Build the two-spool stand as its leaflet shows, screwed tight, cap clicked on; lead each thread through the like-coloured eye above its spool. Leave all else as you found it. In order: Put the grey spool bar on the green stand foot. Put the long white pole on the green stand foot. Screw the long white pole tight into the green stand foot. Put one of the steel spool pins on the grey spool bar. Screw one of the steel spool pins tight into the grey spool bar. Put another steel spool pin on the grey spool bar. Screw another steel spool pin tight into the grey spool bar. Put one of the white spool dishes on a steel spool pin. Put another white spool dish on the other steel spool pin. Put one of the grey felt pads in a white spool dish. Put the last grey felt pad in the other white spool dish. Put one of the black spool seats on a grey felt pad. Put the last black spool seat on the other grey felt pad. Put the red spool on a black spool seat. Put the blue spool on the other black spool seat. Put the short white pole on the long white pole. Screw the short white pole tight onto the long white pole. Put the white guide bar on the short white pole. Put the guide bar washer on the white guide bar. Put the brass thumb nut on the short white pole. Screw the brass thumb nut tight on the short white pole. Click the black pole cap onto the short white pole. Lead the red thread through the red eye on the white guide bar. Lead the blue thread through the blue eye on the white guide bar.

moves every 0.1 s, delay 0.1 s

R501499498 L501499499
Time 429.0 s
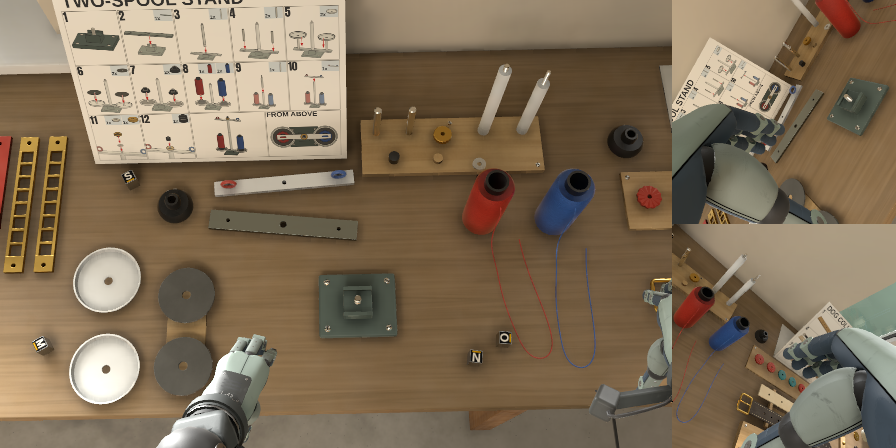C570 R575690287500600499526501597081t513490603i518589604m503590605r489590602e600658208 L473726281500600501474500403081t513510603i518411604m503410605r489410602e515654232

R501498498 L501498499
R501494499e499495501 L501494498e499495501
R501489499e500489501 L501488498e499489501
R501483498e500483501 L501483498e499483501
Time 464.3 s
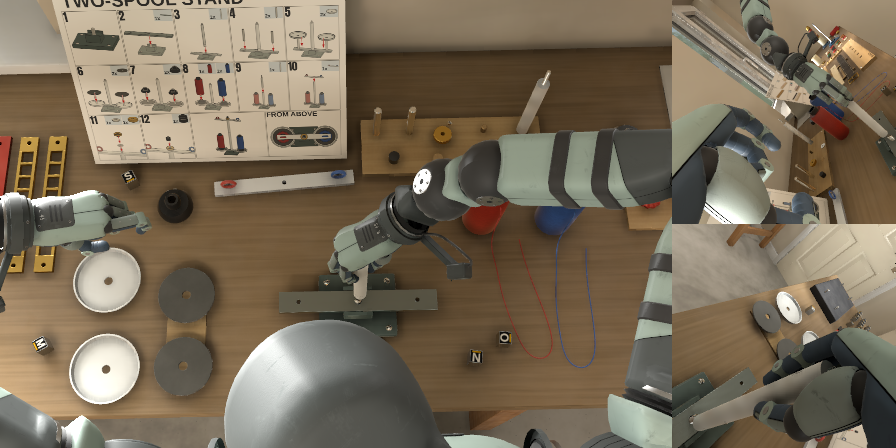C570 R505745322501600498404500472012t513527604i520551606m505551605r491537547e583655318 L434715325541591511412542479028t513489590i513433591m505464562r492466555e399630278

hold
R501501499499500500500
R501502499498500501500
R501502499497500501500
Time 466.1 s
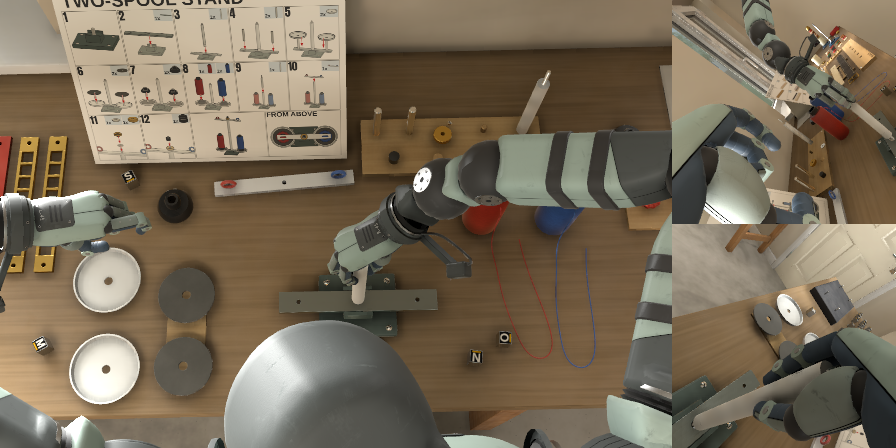C570 R505747322499600495404498472012t513527605i520551606m505551605r491537547e583657318 L434715325541591511412542479028t513489590i513433591m505464562r492466555e399630278

R501502499
R501503499
R502503499
R502502499
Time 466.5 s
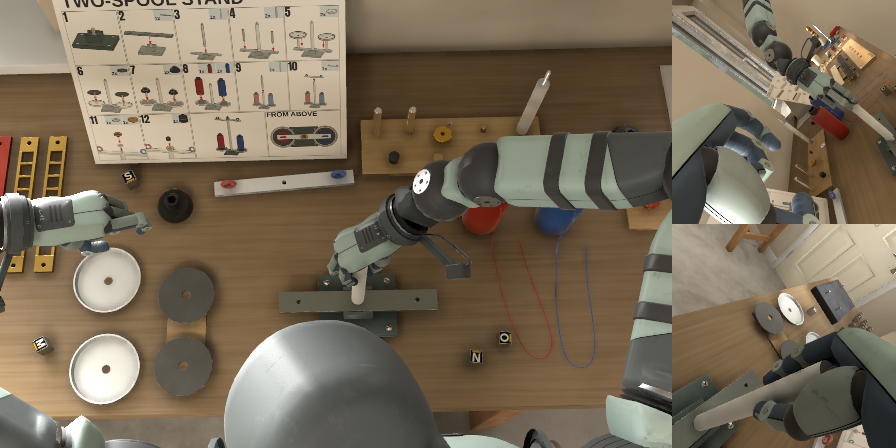C570 R505748322499600495404498472012t513527605i520551606m505551605r491537547e583658319 L434715325541591511412542479028t513489590i513433591m505464562r492466555e399630278

R501502499
R501502499
R501502499
R501499499
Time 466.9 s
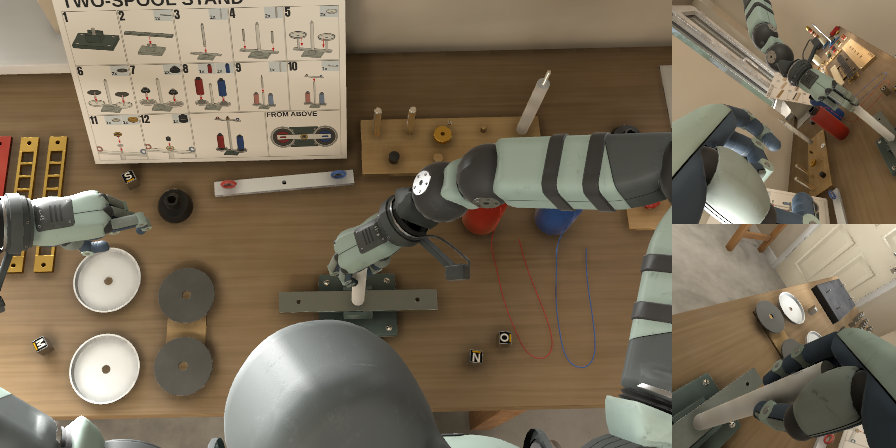C570 R505750322499600495404498472012t513527605i520551606m505552605r491537547e582659319 L434715325541591511412542479028t513489590i513433591m505464562r492466555e399630278

R502498498
hold
hold
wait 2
R501499498502506499500t502515494i498491496
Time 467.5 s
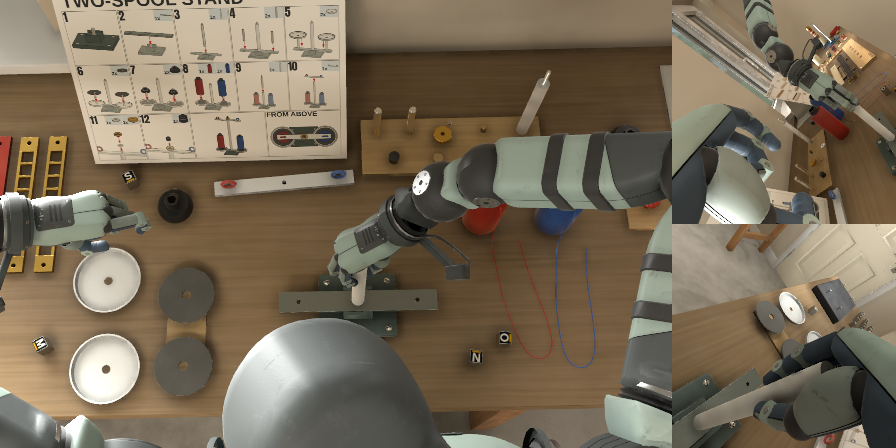C570 R505749322499600495404498472012t513527605i520551606m505552605r491537547e583659319 L434715325541591511412542479028t513489590i513433591m505464562r492466555e399630278

R501499499503514499500t502516494i498490496m500492496
R501499499502527499500
R501499499501539499500
R501498499501546499500
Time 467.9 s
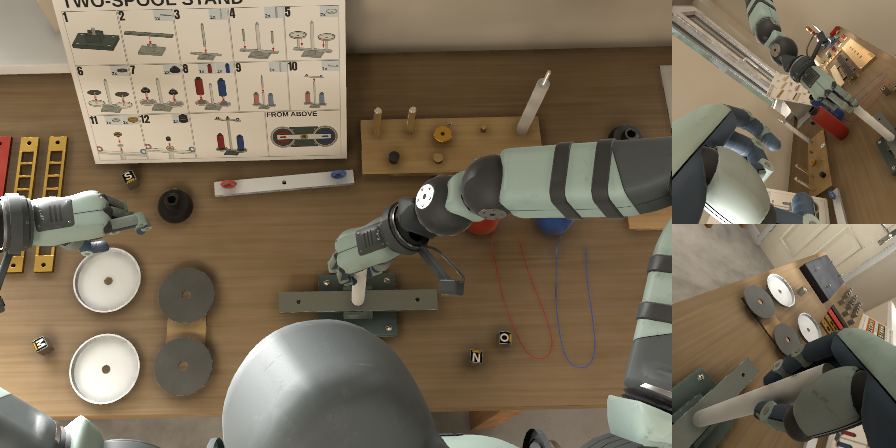C570 R505750322500600498400500492011t512527604i520551605m505551605r491537547e585659318 L434715325541591511412542479028t513489590i513433591m505464562r492466555e399630278

R501498499500547500500e496504502
R501499499500544500500
R502499499500540500500e473503510
R502499499500537499500
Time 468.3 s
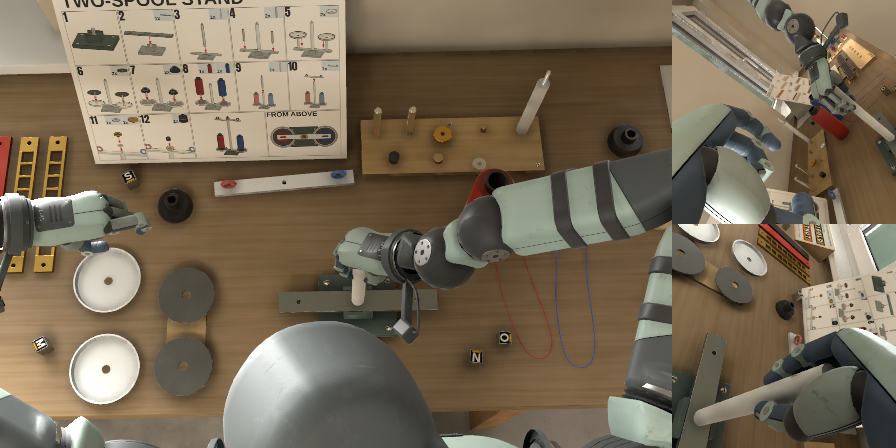C570 R505750322501600498416502555011t513527604i520551605m505552605r491537547e584660319 L434715325541591511412542479028t513489590i513433591m505464562r492466555e399630278

R502499498500534500500e451495510
R501499498500532500500
R501499498500532499500
R501499498500534499500e430490495
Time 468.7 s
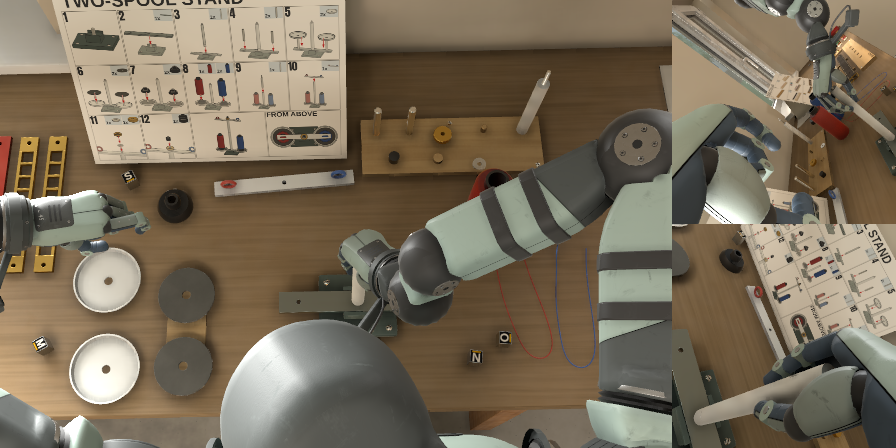C570 R505750322500600498453502588011t513527604i520551605m505552605r491537547e565659322 L434715325541591511412542479028t513489590i513433591m505464562r492466555e399630278

R501499498500534499500t502513496i499492497m500493497e433485488
R502499498501523499500t501505499i499497499m500497499
R502499498501510499500t500499500i500501500m500501500e481493494
hold
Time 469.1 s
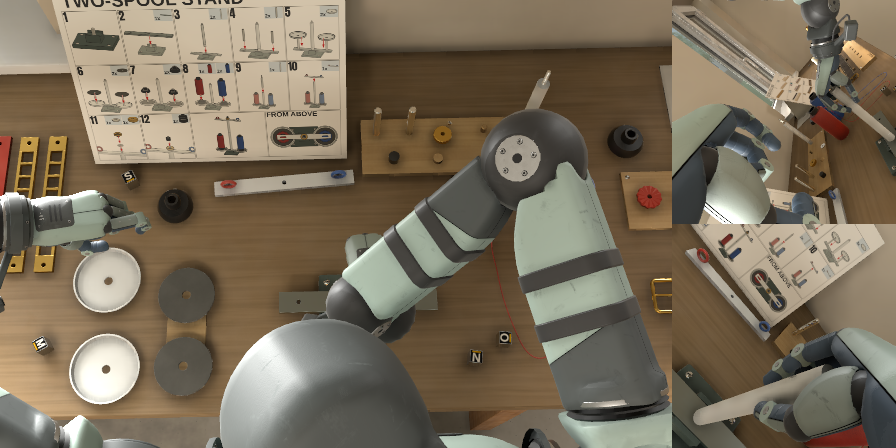C570 R505749322500600499495501600013t512527605i520552605m505552605r491537547e539654319 L434715325541591511412542479028t513489590i513433591m505464562r492466555e399630278

R502499499499501500500t500499500i500501500e498495498
Rm500500499e499497499
R501500498t500497500i500502500m500502500
Rt500493500i499507500m500506500r500499502e498497499
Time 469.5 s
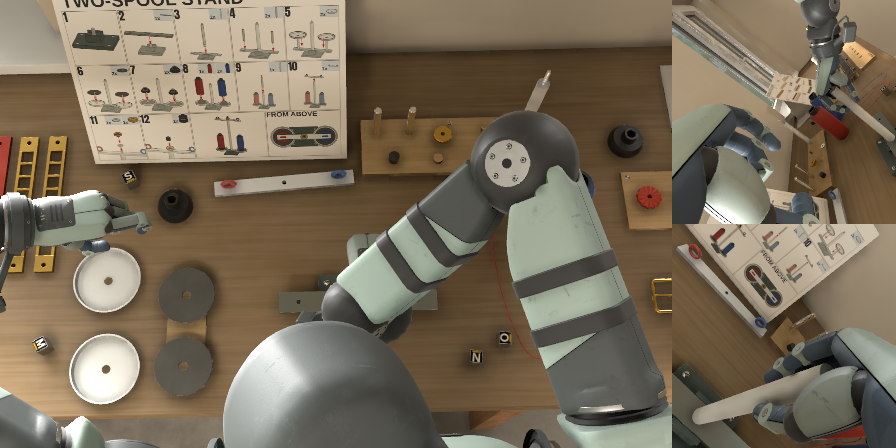C570 R505749322500600498497502600016t512525605i520554606m505553605r491537547e539653318 L434715325541591511412542479028t513489590i513433591m505464562r492466555e399630278

R501501499500498500500t500494500i499507499m500506500r500499504e498494498
R501500499500485500500r500499504e512493501
R502500499500471500500i500501500r500499505e529484503
R502499499500465501500r500499504e537477501
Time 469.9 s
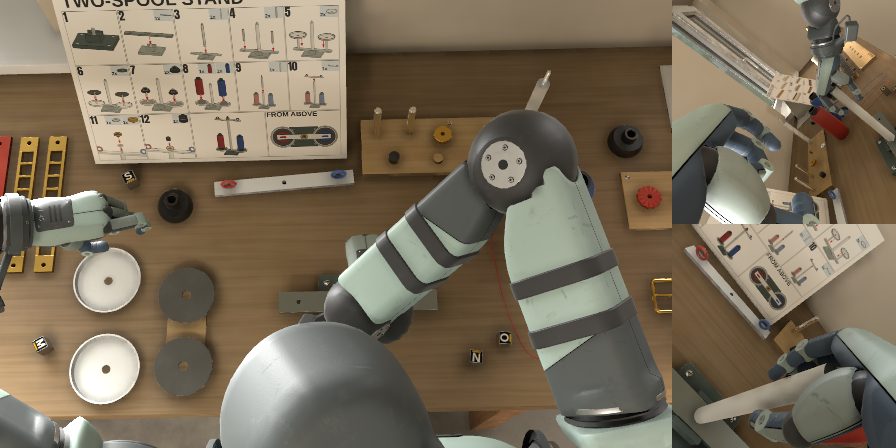C570 R505750322501600498482502598028t512519605i519561605m505560605r491535551e543649318 L434715325541591511412542479028t513489590i513433591m505464562r492466555e399630278

R502499500500465501500r500499504e537476498
R501498499500465501500r500499502e541485499
R500498499500465501500
R500498500500462501500
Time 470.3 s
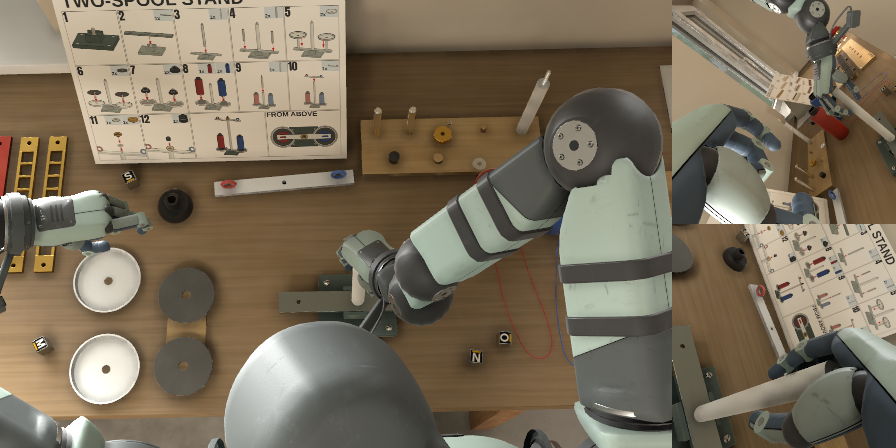C570 R505750322502600498442503581028t512519605i520560605m505560605r492534555e554642318 L434715325541591511412542479028t513489590i513433591m505464562r492466555e399630278

R501499500500460502500
R501499500500456502500
R500499499500451501500
R500499499500448501500
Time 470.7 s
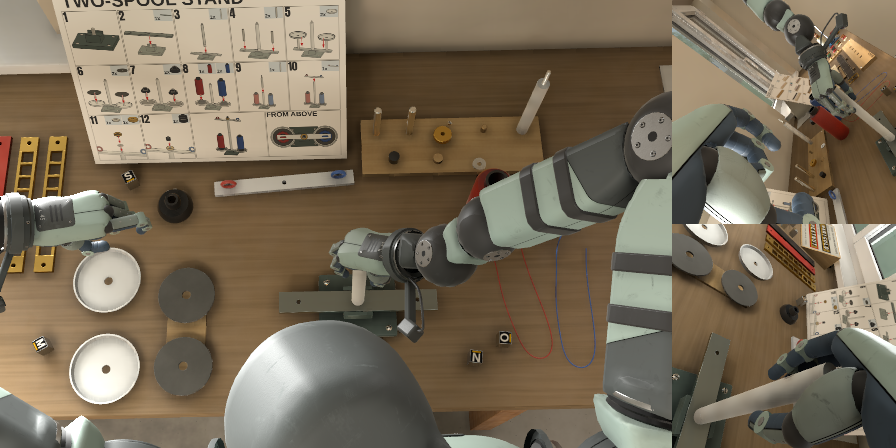C570 R505750322501600499404501528028t512519605i520560605m505560605r492534555e570644318 L434715325541591511412542479028t513489590i513433591m505464562r492466555e399630278

R500499499500448501500
R501500499500448501500
R501500498500447500500e468506504
R501500498499447500500
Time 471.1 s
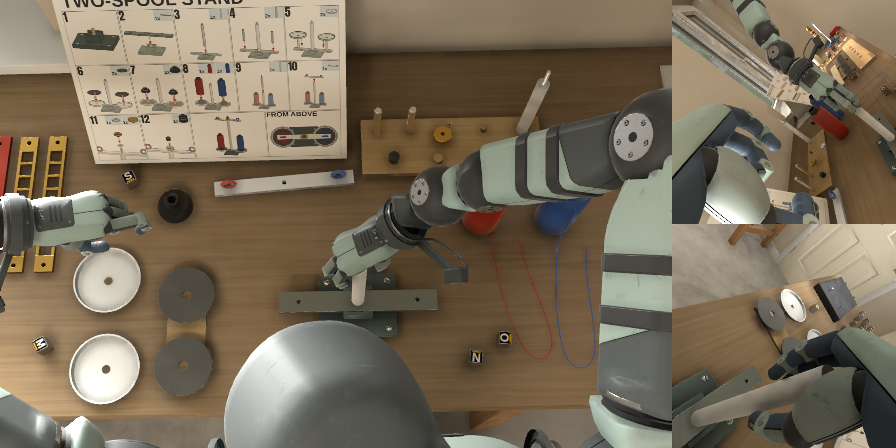C570 R505750323500600499407500462028t512519605i520560605m505560605r492534555e564644319 L434715325541591511412542479028t513489590i513433591m505464562r492466555e399630278

R501499498499448500500
R501499497500448500500t500504500i500496500m500497500
R501500497500448501500t500506500i500495500m500496500
R501500498500460500500i500494500m500496500
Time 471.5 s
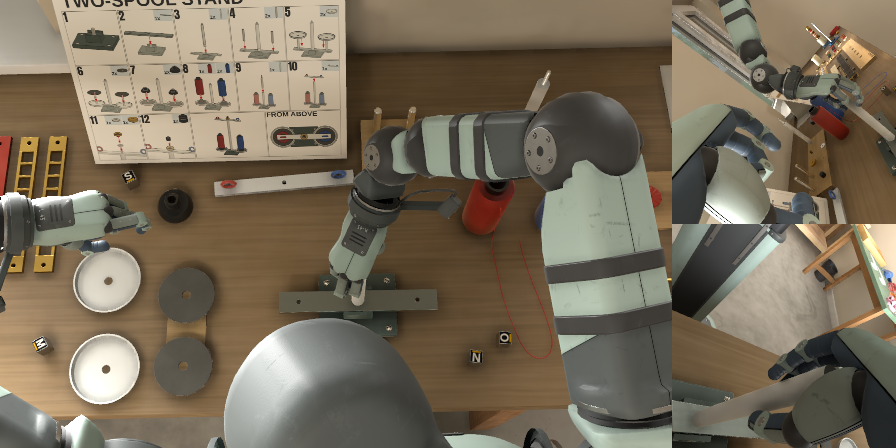C570 R505750322500600499460499408027t512520605i520559606m505559605r492534555e546646318 L434715325541591511412542479028t513489590i513433591m505464562r492466555e399630278

R502499499500481500500t500505500i500494500m500496500
R502499499t500499500i500494500m500496500
R503500499500500500500t500499500i500494500m500496501
R502500498500499500500i500494499m500496500
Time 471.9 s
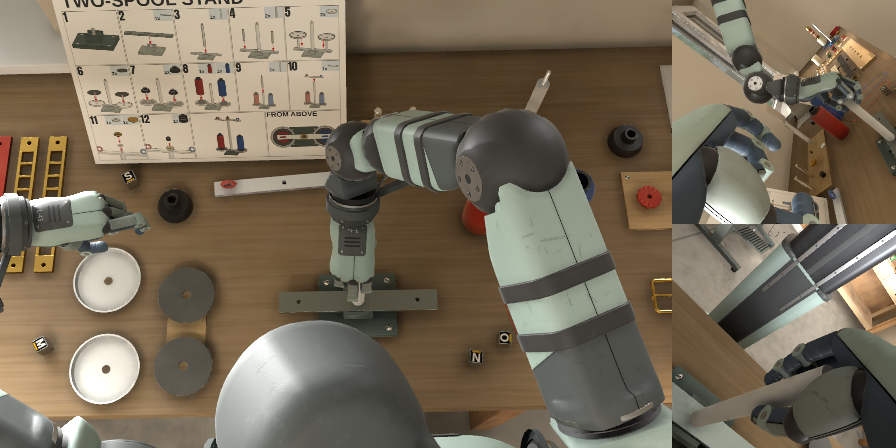C570 R505749322500600499495499400017t512524605i520552606m505554605r492534555e535646315 L434715325541591511412542479028t513489590i513433591m505464562r492466555e399630278

Ri500498500m500495500
Rm500494500
Rt500503500i500499500m500499500
Rt501510497i499495498m500498498
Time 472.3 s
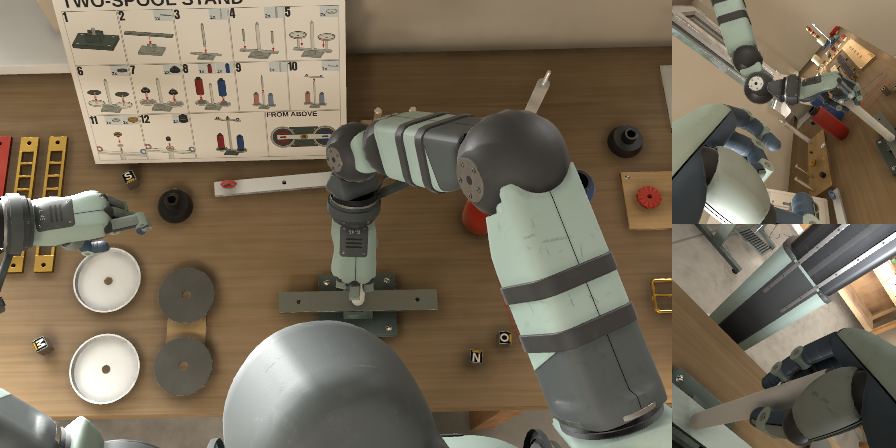C570 R505750322500600498496498400015t513522605i520549606m505550606r492534555e535647315 L434715325541591511412542479028t513489590i513433591m505464562r492466555e399630278

R501499500500504500500t501516496i499492497m500496497r500500498
R501499501501509500500t501519494i498490496m500492496
R500499501501521500500t501512496i498493497m500494497r500500497
R500499501501536500500t501511497
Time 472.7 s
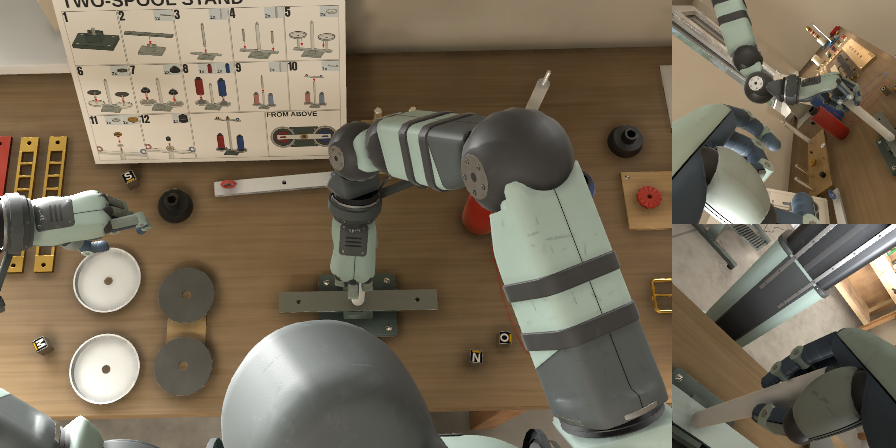C570 R505750322501600499487499401011t512525604i520548606m505550605r492534554e539646317 L434715325541591511412542479028t513489590i513433591m505464562r492466555e399630278

R501499501501547500500t501512497i498491497m499493497r500500498
R501498501500551500500t501514496m499492497r500500498
R501498501500551500500t501515495i498489496m500491496r500500498e549499503
R500499501501551500500r500500498
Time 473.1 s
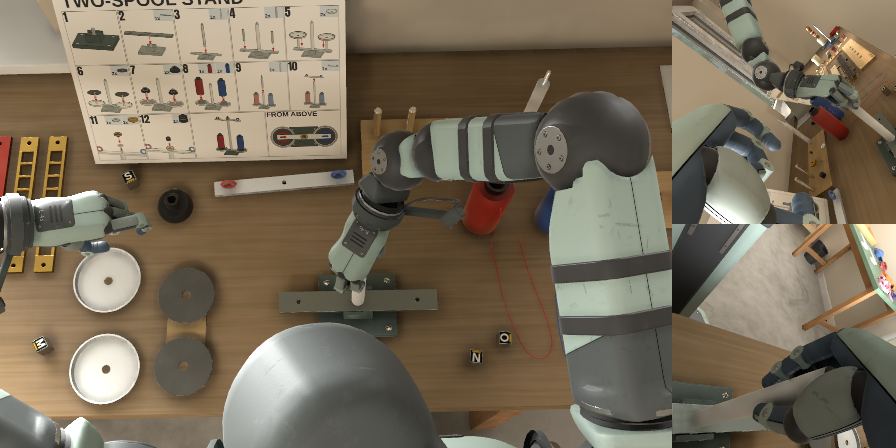C570 R505750322501600499435500424011t512526604i520549606m505551605r492534551e553645319 L434715325541591511412542479028t513489590i513433591m505464562r492466555e399630278

R501498501501551500500r500501498
R501498502501552500500t502515495r500501498
R501498502501552500500
R502498501501551500500
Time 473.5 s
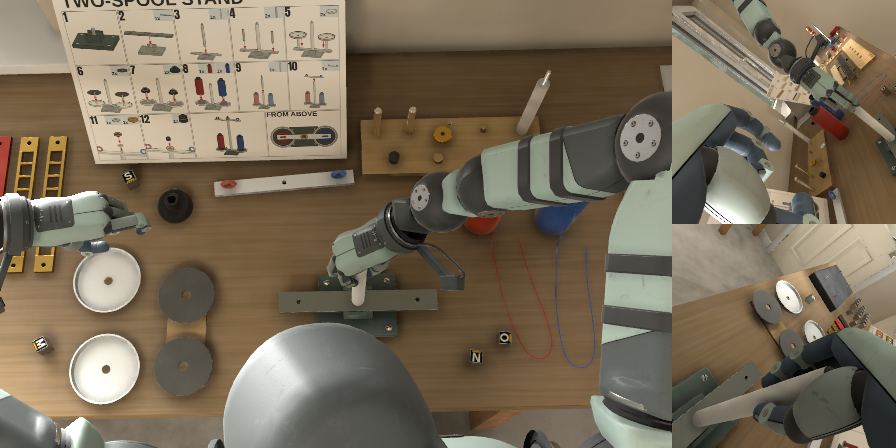C570 R505750322502600499401501488011t512526604i520548606m506551605r492535549e569644318 L434715325541591511412542479028t513489590i513433591m505464562r492466555e399630278

R502498501501548501500r500501499
R502498501501544501500e485499501
R502499500500541500500e476500502
R502499500500537499500t501513496i498491496m499492496r500501499
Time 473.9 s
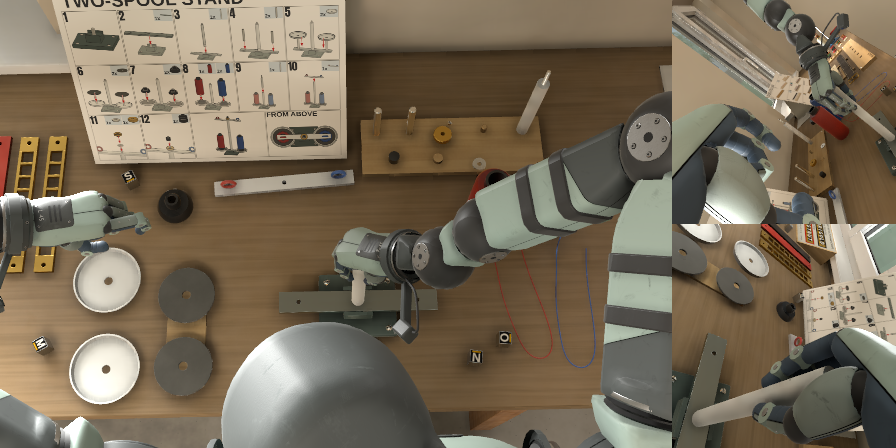C570 R505750322501600499420501560011t513526604i520548606m506551605r491536548e565644319 L434715325541591511412542479028t513489590i513433591m505464562r492466555e399630278

R502499499501534499500t501511497i498492497m499493497e453496499
R502499499501533500500t501510497e454505499
R502499499500536500500m499494497e458516500
R503499499500538500500t501512496i498491497m500493497e455518496
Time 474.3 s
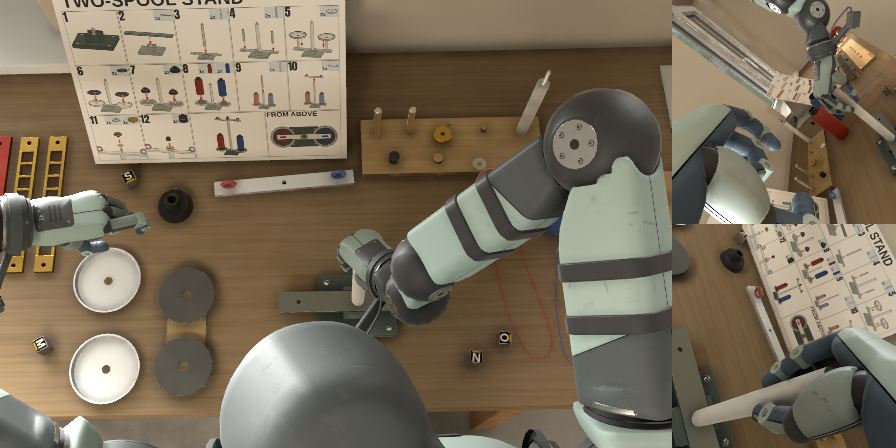C570 R505750323501600499453501588012t513525604i520548605m505550605r491536547e551644318 L434715325541591511412542479028t513489590i513433591m505464562r492466555e399630278

R503498499501535500500t501508498i499494498m500495498
R502498498501522499500t500502500i500499500m500499500
Rt500499500i500501500m500501500
hold
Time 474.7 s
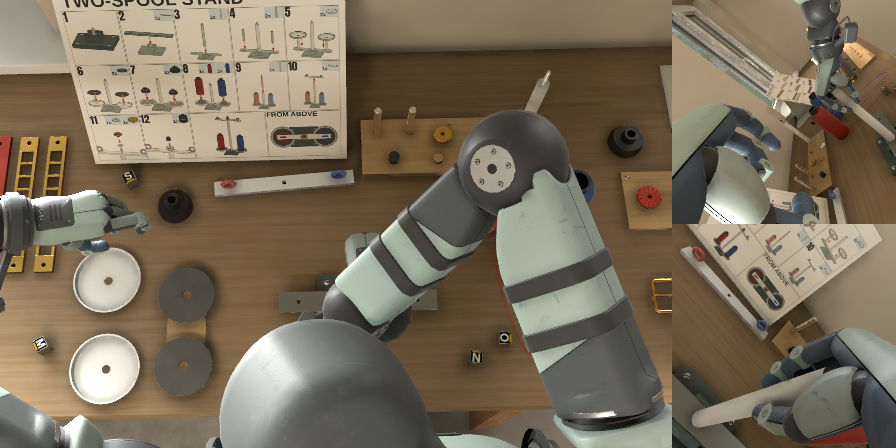C570 R505750323501600499497501600013t512524605i521549606m505551606r491537547e534649316 L434715325541591511412542479028t513489590i513433591m505464562r492466555e399630278

R503500499500495500500t500499500i499501500m500500499
R502500499500480500500t500499500m500501500e523494506
R501500499500467500500t500496500i499503499m500504500e533483504
R502500499500463500500t500494500i500510499m500507500r500499503e537477501
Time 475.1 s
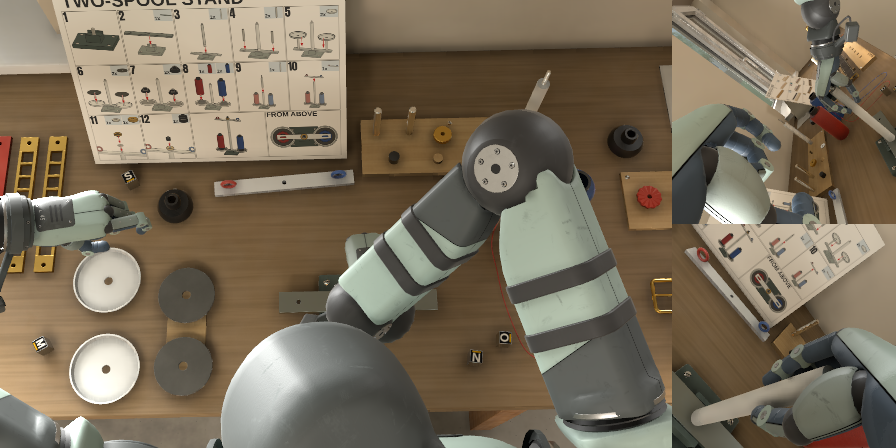C570 R505750323501600499485501599016t513523605i520551606m505552605r491537547e538648317 L434715325541591511412542479028t513489590i513433591m505464562r492466555e399630278

R502499499500465501500t500495500i500511499r500498505
R501497499500467501500t500498500i500507500r500498506
R501498500500466501500i500501500r500499505
R500498500500462501500t500501500r500499504
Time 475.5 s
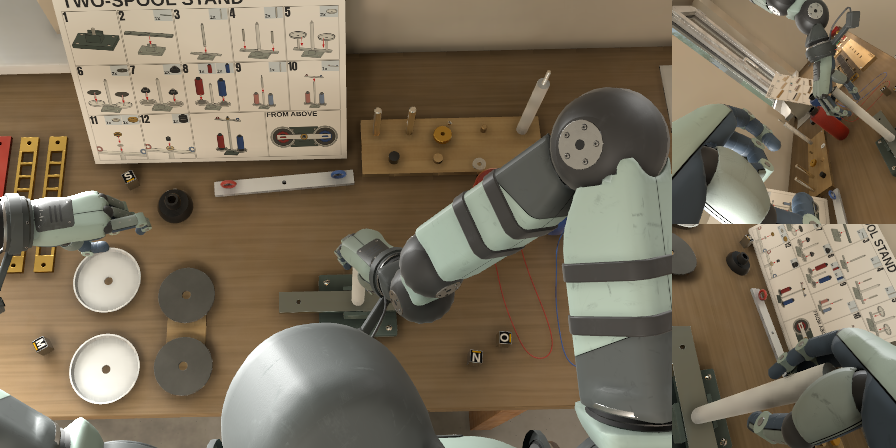C570 R505750323502600499439502579029t512518605i520561605m505559605r492535551e556642318 L434715325541591511412542479028t513489590i513433591m505464562r492466555e399630278

R500499500500458501500
R500499500500454501500
R500499499500450501500
R500499499500448501500
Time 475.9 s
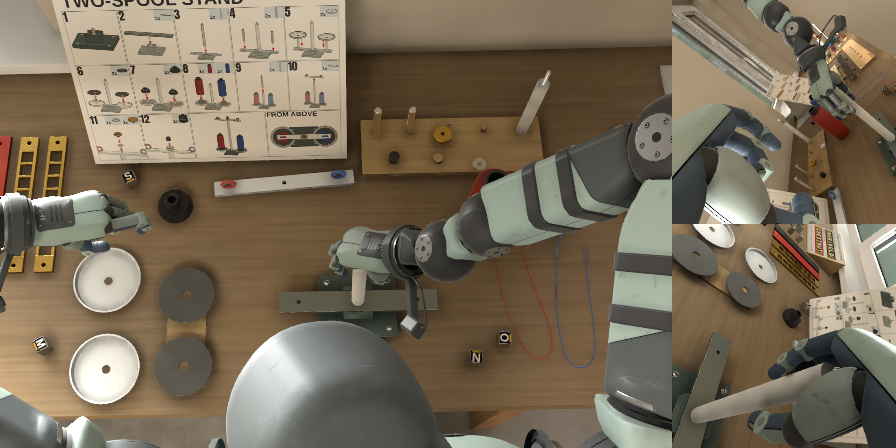C570 R505750323502600499405502532028t513519605i520560605m505559605r492534555e570644318 L434715325541591511412542479028t513489590i513433591m505464562r492466555e399630278

R501499499499448500500
R501499499499448500500
R501500499500447500500
R501500498500447500500
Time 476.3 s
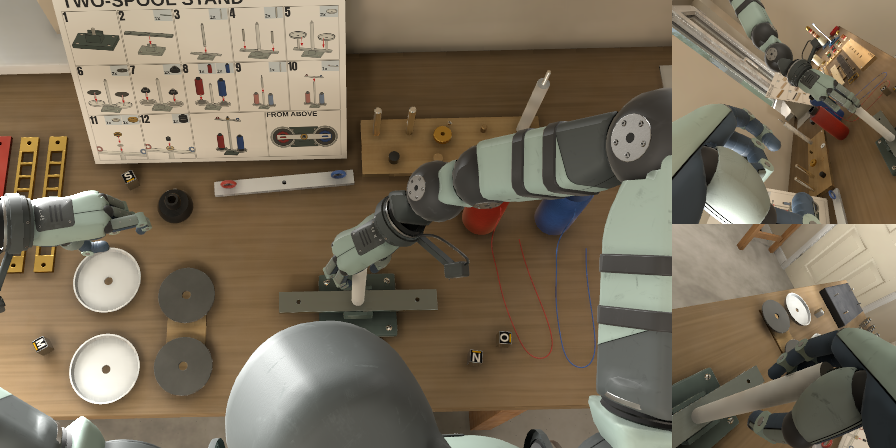C570 R505750323501600499409501458028t513519605i520560605m505559605r492534555e564644319 L434715325541591511412542479028t513489590i513433591m505464562r492466555e399630278

R501499497499448500500t500502500m500499500
R501499498499448500500t500505500i500496500m500495500
R501500498500450500500t500506500
R501500498500466500500t500505500i500495500m500495500
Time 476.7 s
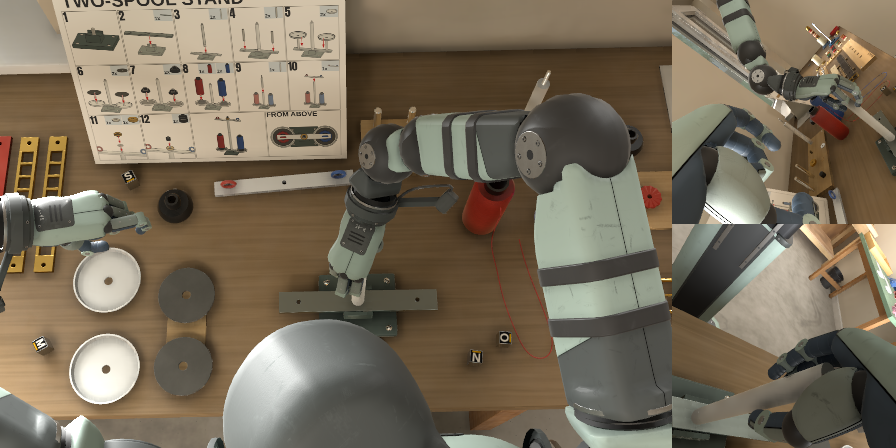C570 R505750323501600499464500407025t513521605i520559605m505558605r492534555e544646318 L434715325541591511412542479028t513489590i513433591m505464562r492466555e399630278

Rt500505500i500495500m500495500
R503499499500498500500t500505500i500495500m500495500
R503500499500499500500t500501500i500495500m500495500
Rt500503499i500499500m500498499
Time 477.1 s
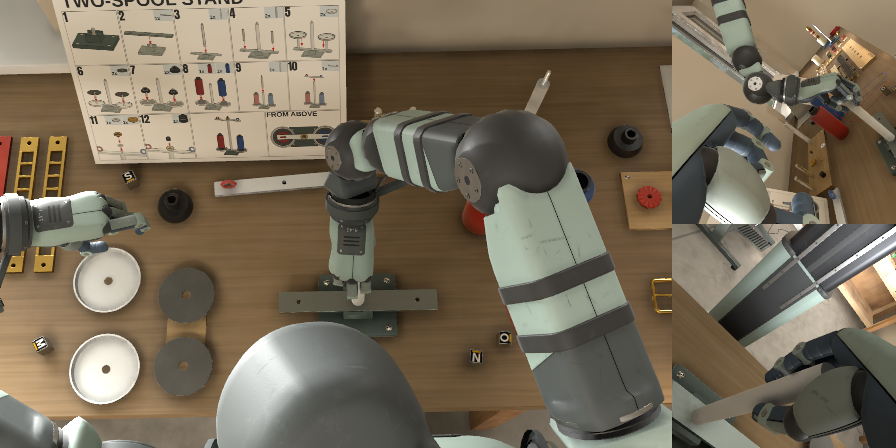C570 R505750323500600499494499400015t512526605i520553605m505552606r492534555e535647315 L434715325541591511412542479028t513489590i513433591m505464562r492466555e399630278

Rt502510497i499497499m500496498r500500499
Rt502517494i499495498m500493496r500500497
Rt502518493i499493497m500492496
R502499499500502500500t502518494i499492497m499491496
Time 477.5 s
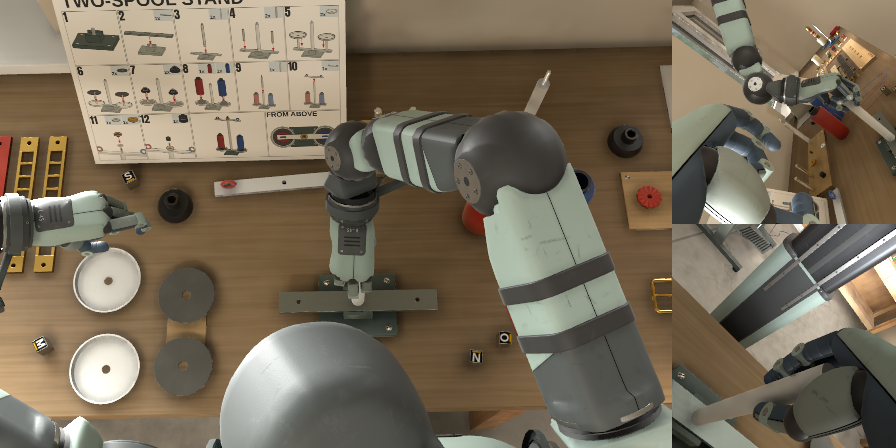C570 R505750323501600499495499400012t512527604i520552605m505551605r492534554e534647315 L434715325541591511412542479028t513489590i513433591m505464562r492466555e399630278

R502499498500517500500r500500498
R502499498500537500500r500500498
R502499499500549500500t502513496i498495498m500493497r500500498e554499512
R501499499500552500500t502514495i498494498r500500498
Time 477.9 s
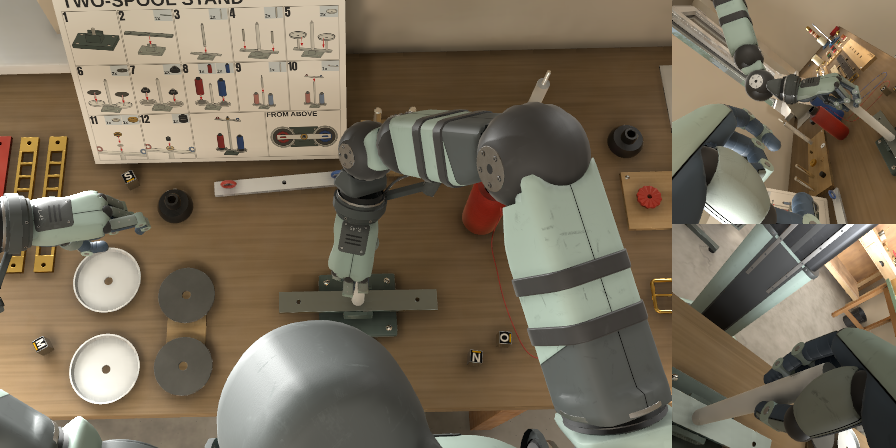C570 R505750323501600499470500405011t512528604i521552605m505551605r492534551e542646317 L434715325541591511412542479028t513489590i513433591m505464562r492466555e399630278

R501499499501553500500t503515495i498493498m500492497r500501498
R501498499501553500500t503517494i499492498m500491496r500501498
R501498499500553500500
R500498500500552501500r500501499
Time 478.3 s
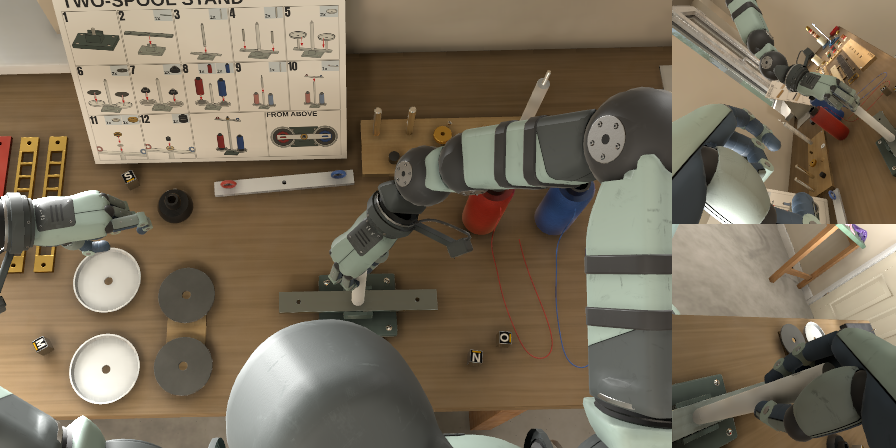C570 R505750323501600499408501461011t512528604i520552605m505551605r492535548e567645319 L434715325541591511412542479028t513489590i513433591m505464562r492466555e399630278

R500498500501552500500r500501499
R500498499501552500500
R500498499501548500500e495500501
R500499500500543501500
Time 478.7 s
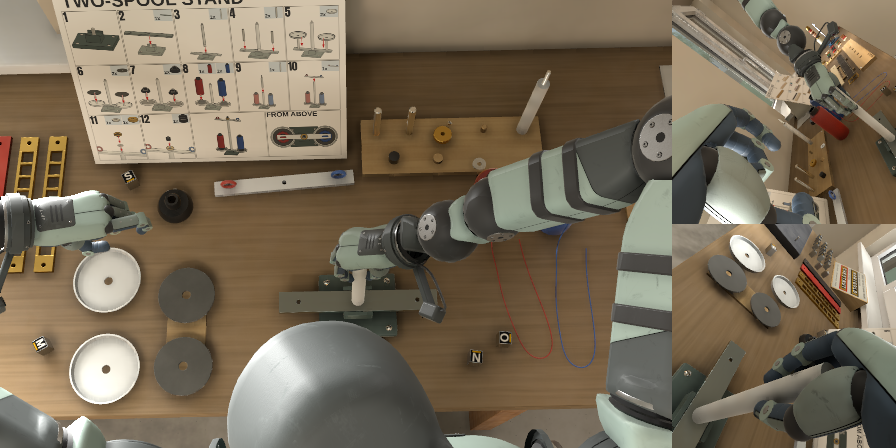C570 R505750323502600499404502526011t513528604i520552605m505551605r492535547e571644318 L434715325541591511412542479028t513489590i513433591m505464562r492466555e399630278

R500499500500540500500e474500503
R500499499500537500500
R500499499501534500500
R500499499501533500500e453506499
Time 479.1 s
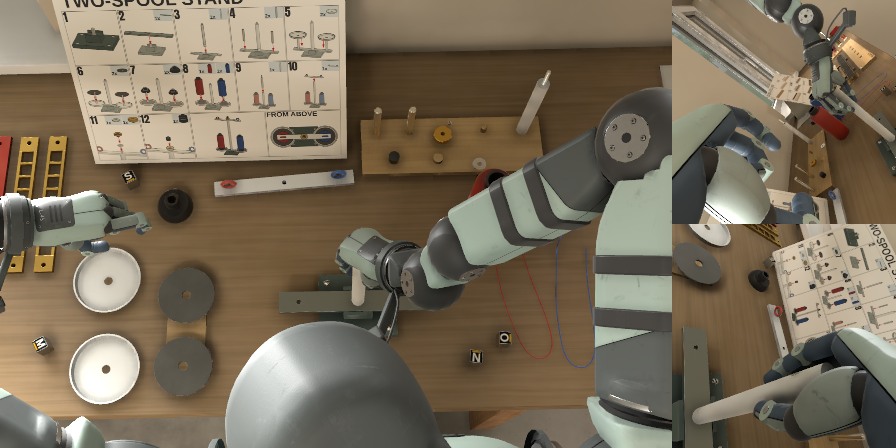C570 R505750323501600498435502576011t513527604i520552605m505551605r492536547e561644319 L434715325541591511412542479028t513489590i513433591m505464562r492466555e399630278

R500499499500535499500e457518500
R500499500500538499500
R500499500501534500500t501511497i499495499m500495498
R500499500501520500500t500502500i500499500m500499500
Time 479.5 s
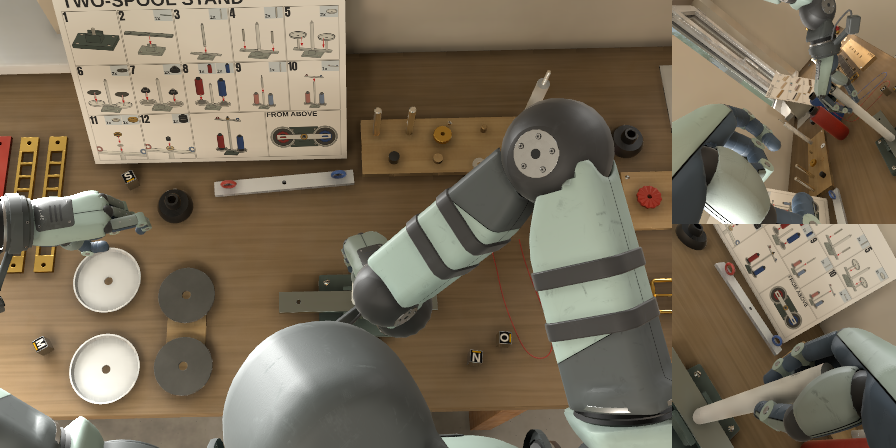C570 R505750323501600498480502598011t513527604i520552605m505551605r492536547e541648318 L434715325541591511412542479028t513489590i513433591m505464562r492466555e399630278

Rt501500500i500501500m500501500
R501500500500501499500t501500500
R502500500500494499500t501500500i500502500m500501500e508501503
R501500499500479499500i500502500m500501500e522495505
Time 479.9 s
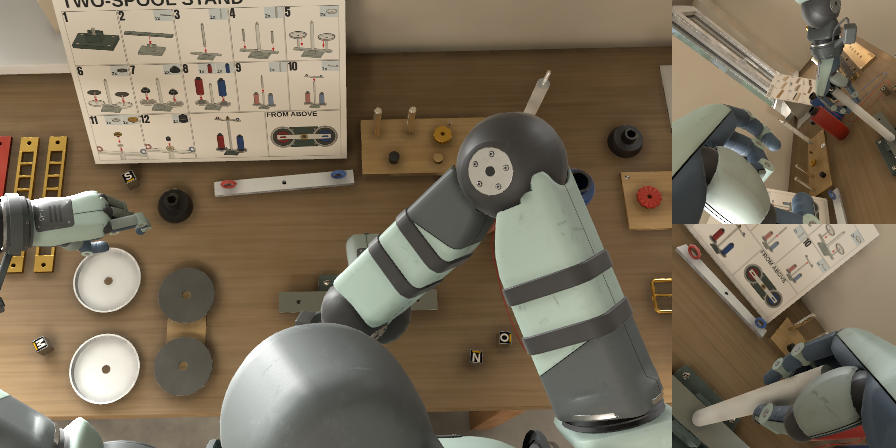C570 R505750323500600499497501600015t512525605i520552605m505552605r492536547e535649316 L434715325541591511412542479028t513489590i513433591m505464562r492466555e399630279

R501501499500467500500t501497499i500505500m500504500e532482503
R502500499500464500500t501494499i500506500m500507500r500499503e537477501
R502498499500465500500t501493499r500498505
R502498499500467501500t500496500r500498505
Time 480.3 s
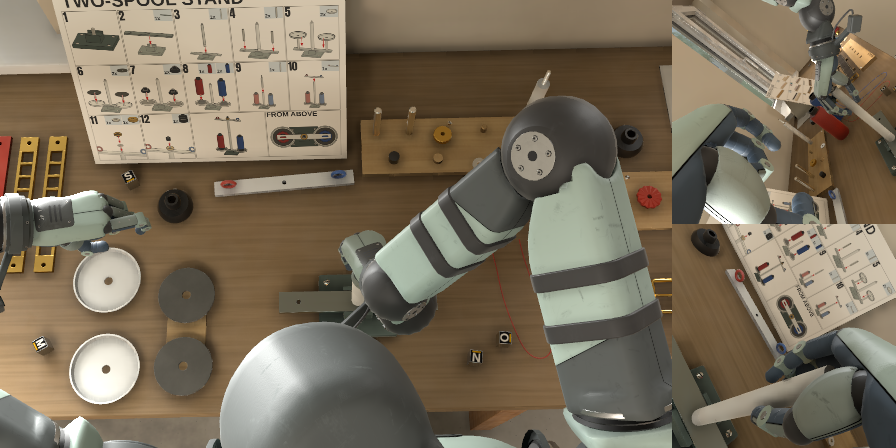C570 R505750323502600499459502591021t513522604i520557605m505556605r492535548e546643317 L434715325541591511412542479028t513489590i513433591m505464562r492466555e399630278

R502499500500466501500t500499500r500499505
R501499500500462501500
R500499499500458501500
R500499499499453500500
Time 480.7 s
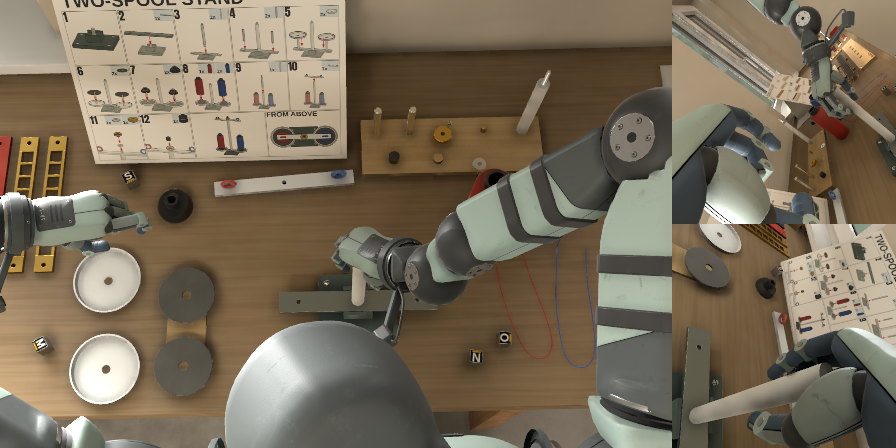C570 R505750323502600499420502560028t513519604i520559605m505560606r492533554e566644319 L434715325541591511412542479028t513489590i513433591m505464562r492466555e399630278

R500500499499449500500r500500501
R501500499500448501500
R501500499500447501500
R501499499500447500500
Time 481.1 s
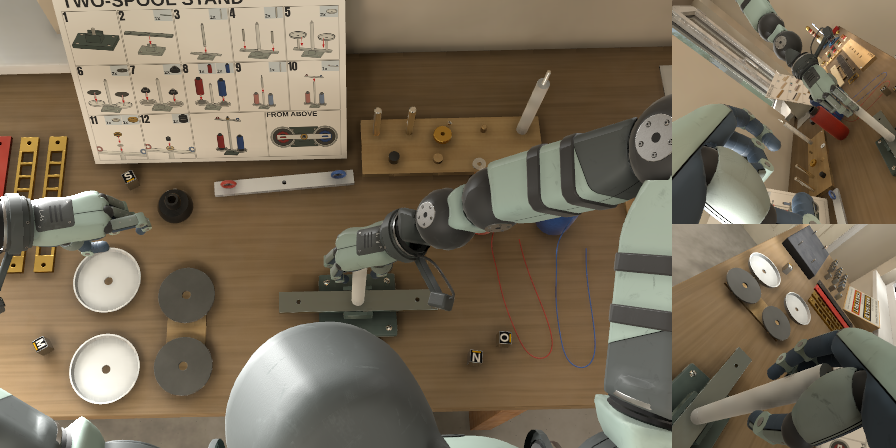C570 R505750323501600499400501493028t513519604i520559605m505560606r492533555e570644318 L434715325541591511412542479028t513489590i513433591m505464562r492466555e399630278

R501499498499448500500
R501500498499448500500
R501500498500448500500t500501500i499498500m500498500
R502500498500448500500t500504500i499495500m500495500
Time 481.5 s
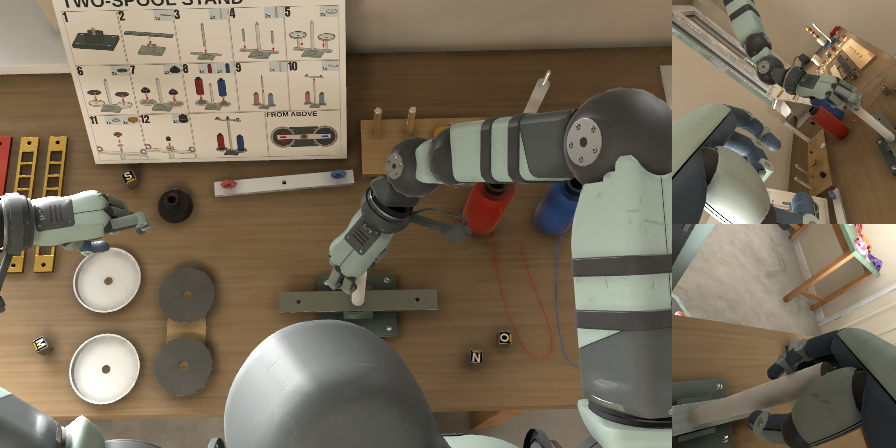C570 R505750323500600499433500425028t513519604i520559605m505560606r492533555e555645319 L434715325541591511412542479028t513489590i513433591m505464562r492466555e399630278

R501500498500450500500i500495500m500494500
R501499498500468499500t500504500i500495500m500494500
R502499498500488499500t500504500i500494500m500494500
R503500499500498500500i500494500m500494500
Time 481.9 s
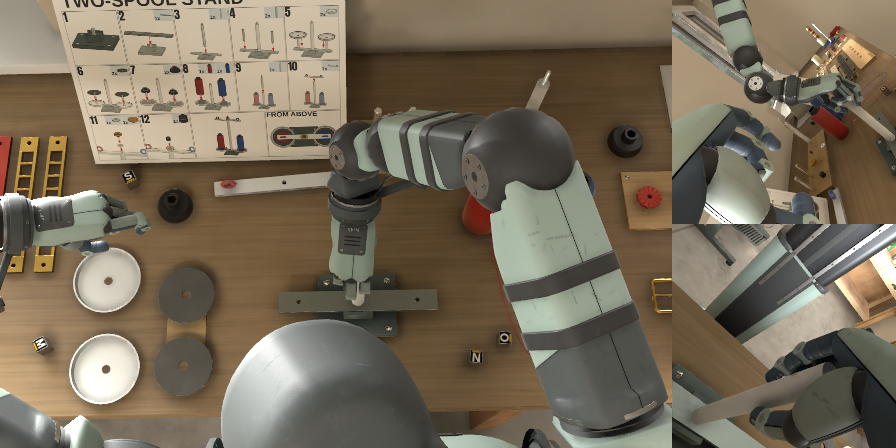C570 R505750323501600499493499400019t513522604i520554605m505554606r492533555e535647315 L434715325541591511412542479028t513489590i513433591m505464562r492466555e399630278

Rt499503500i500499499m500494499
Rt500501500i500498499m500498499
Rt501507498i499495498m500495497r500501499
Rt502514496i499492498m500492496r500500497
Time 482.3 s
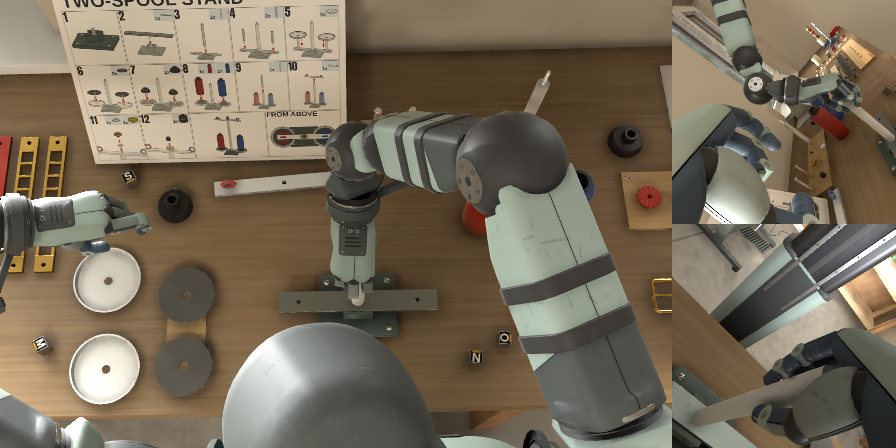C570 R505750323501600499495499400014t512524605i520552605m505551606r492533555e534647315 L434715325541591511412542479028t513489590i513433591m505464562r492466555e399630278

Rt502516494i498491497m500491495
R501499499500502500500i498490497m500491496r500500498
R501499499500519500500t501515495r500500498
R502499500500539500500r500500498
